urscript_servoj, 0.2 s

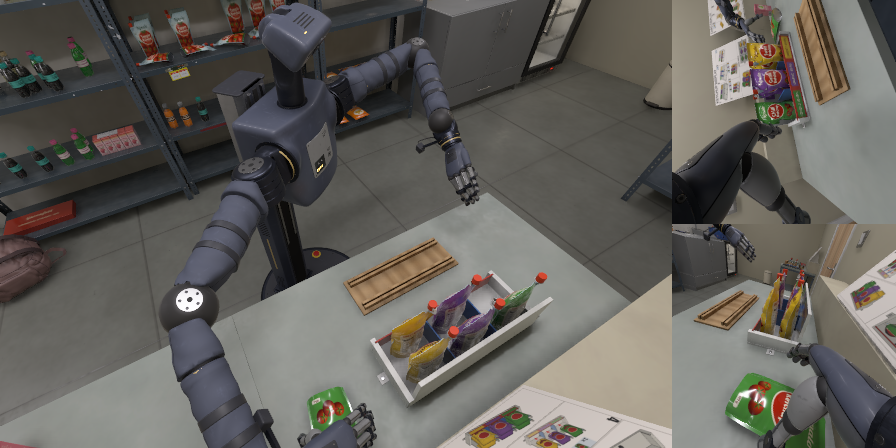R joints 100 81 -123 52 152 -87 -78, 405 -572 915, -21 35 -91, 72 69 10, 96, tips 15 -19 119, 21 113 120, 4 113 122, -13 114 117, -28 111 98. L joints 108 59 -118 123 46 -22 -11, 548 138 992, 77 0 -64, 0 100 0, 96, tips 15 19 118, 21 -112 121, 4 -113 121, -13 -114 118, -28 -112 97. Torso joints 661. Base. Camera 493 -669 1658, -30 59 -75, 91 40 -5
servoj([1.7433, 1.4174, -2.1407, 0.9137, 2.6604, -1.5110, -1.3536]) # right
rq_move(0) # right
set_thumb([0.015, -0.019, 0.119]) # right
set_index([0.021, 0.113, 0.120]) # right
set_middle([0.004, 0.113, 0.122]) # right
set_ring([-0.013, 0.114, 0.117]) # right
set_little([-0.028, 0.111, 0.098]) # right
servoj([1.8893, 1.0238, -2.0670, 2.1543, 0.8013, -0.3842, -0.1959]) # left
rq_move(0) # left
set_thumb([0.015, 0.019, 0.118]) # left
set_index([0.021, -0.112, 0.121]) # left
set_middle([0.004, -0.113, 0.121]) # left
set_ring([-0.013, -0.114, 0.118]) # left
set_little([-0.028, -0.112, 0.097]) # left
set_torso([0.661])
set_base([0.000, 0.000, 0.0000])

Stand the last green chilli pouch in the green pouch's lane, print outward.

servoj([1.5833, 1.3644, -2.0574, 0.8071, 2.7065, -1.5505, -1.3850]) # right
set_thumb([0.016, -0.020, 0.119]) # right
servoj([1.8945, 1.0243, -2.0719, 2.1566, 0.7980, -0.3835, -0.1912]) # left
set_index([0.021, -0.116, 0.119]) # left
set_little([-0.028, -0.111, 0.097]) # left
set_base([0.000, 0.000, 0.0005])
